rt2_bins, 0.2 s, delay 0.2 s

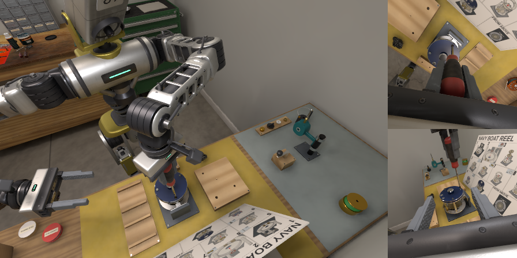R 366 -239 237, 44 88 -18, 89 -45 0, 66. L 477 -51 256, 1 0 -100, 27 -96 0, 29. Base. Camera 716 -120 692, -55 37 -75, 60 80 -5

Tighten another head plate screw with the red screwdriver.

0 128 128 128 128 128 128 103 128 128 128 128 127 102 255 128 128 128
